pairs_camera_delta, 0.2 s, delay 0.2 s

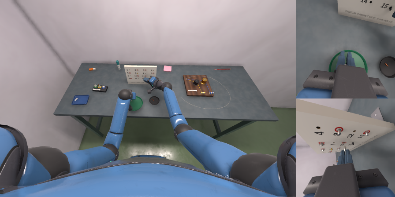R -22 -154 887, -66 -35 66, 46 50 73, 4. L -133 -17 866, 1 1 100, 100 1 -1, 9. Camera 759, 0 -55 -83

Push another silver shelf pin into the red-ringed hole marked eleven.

R: position x=+1 y=-8 z=+5 grip=-4 | L: position x=-1 y=+10 z=+11 rotation rx=-0.1 ry=-0.7 rz=-1.0 grip=+1
